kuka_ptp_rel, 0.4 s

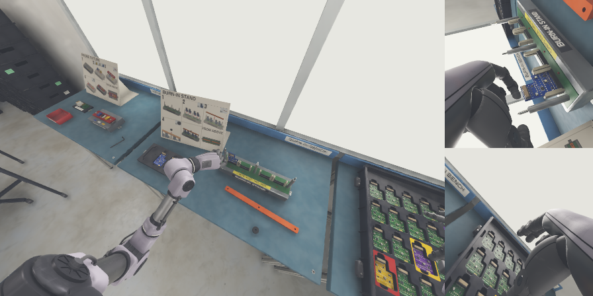R joints 24 34 110 24 -77 0, 594 -448 250, 30 -21 -93, 95 12 28, 96, tips 15 -12 123, 26 105 124, 5 106 125, -16 106 122, -40 102 103. L joints -2 13 125 31 -54 -87, 545 276 152, 85 27 -45, -31 95 -2, 23, tips 16 -20 108, 23 -73 109, 5 -44 74, -11 -40 66, -27 -38 59. Torso joints 489. Base. Camera 222 39 744, 51 32 -80, 53 -85 0

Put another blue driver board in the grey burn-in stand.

L: PTP_REL {A1 2.81, A2 13.45, A3 -2.67, A4 12.79, A5 -8.98, A6 13.13}
L: GRIP(23.4)
